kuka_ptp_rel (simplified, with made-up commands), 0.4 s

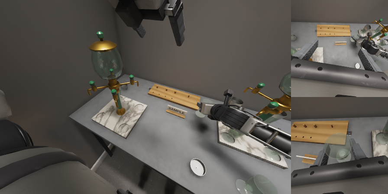R joints 62 40 -84 101 17 -50 68, 581 -110 112, 79 22 -57, 27 -96 0, 54. L joints 145 51 -99 126 100 -75 61, 392 127 456, 68 -20 -71, -29 -96 -1, 110. Torso joints 481. Base. Head 25 43. Camera 115 35 509, 66 31 -68, 42 -91 0

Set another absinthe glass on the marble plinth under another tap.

R: PTP_REL {A1 6.07, A2 -7.11, A3 -1.32, A4 2.77, A5 7.30, A6 -2.66, A7 -5.27}
R: GRIP(49.0)
L: PTP_REL {A1 -0.04, A2 -0.03, A3 -0.04, A4 0.10, A5 -0.10, A6 0.06, A7 0.12}
